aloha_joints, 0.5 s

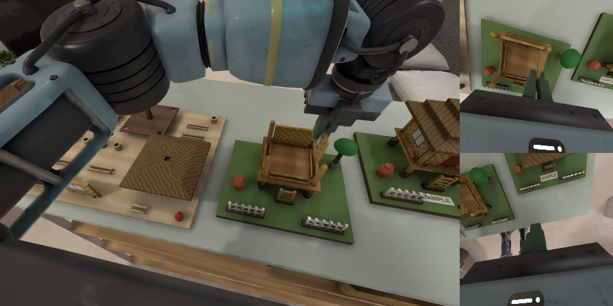R joints 14 130 27 110 129 -84 34, 421 -352 279, 0 -1 -100, -1 -100 1, 0. L joints 129 -7 -88 71 -89 92 -102, 514 -110 170, 15 0 -99, 1 -100 0, 5. Torso joints 382. Base. Head 11 51. Camera 197 14 459, 62 13 -78, 20 -98 0
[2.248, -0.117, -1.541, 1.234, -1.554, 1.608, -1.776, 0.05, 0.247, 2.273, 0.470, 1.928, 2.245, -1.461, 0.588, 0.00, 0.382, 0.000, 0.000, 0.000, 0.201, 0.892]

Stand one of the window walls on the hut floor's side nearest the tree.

[2.181, -0.118, -1.591, 1.255, -1.608, 1.540, -1.767, 0.00, 0.247, 2.273, 0.471, 1.928, 2.245, -1.460, 0.588, 0.00, 0.382, 0.000, 0.000, 0.000, 0.200, 0.892]
